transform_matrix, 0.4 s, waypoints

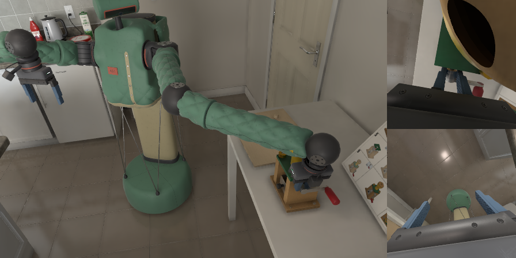R 683 0 362, 0 0 -100, 0 -100 0, 110. L 715 911 117, -24 -9 -97, -36 93 0, 23. Base. Camera 1397 777 824, -77 -25 -58, -25 97 -8
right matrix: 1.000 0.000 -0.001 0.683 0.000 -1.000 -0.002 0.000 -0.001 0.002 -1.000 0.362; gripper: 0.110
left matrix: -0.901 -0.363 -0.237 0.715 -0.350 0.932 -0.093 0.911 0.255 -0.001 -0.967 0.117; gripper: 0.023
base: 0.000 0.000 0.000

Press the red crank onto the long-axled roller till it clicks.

right matrix: 1.000 0.000 -0.002 0.684 0.000 -1.000 -0.003 0.001 -0.002 0.003 -1.000 0.361
left matrix: -0.901 -0.362 -0.239 0.718 -0.350 0.932 -0.093 0.911 0.257 0.000 -0.966 0.117; gripper: 0.010
